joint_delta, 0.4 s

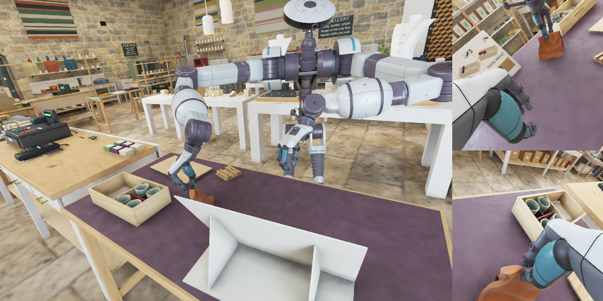R joints 115 59 -115 91 67 -80 118, 734 -500 928, -1 17 -98, 15 -97 -17, 0, tips 20 42 154, 30 61 154, 7 64 155. L joints 102 32 -97 120 47 -61 59, 589 -97 972, 0 0 -100, -77 64 0, 26, tips 21 -35 153, 30 -81 155, 6 -81 154. Torso joints 502. Base. Camera 1463 -105 1421, -88 -26 -39, -24 97 -11

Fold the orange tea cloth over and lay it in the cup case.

R570511480586413446454500t505530489i498482491m499490495 L501501501502500499501501t500500499i500500500m500499500 B500500500
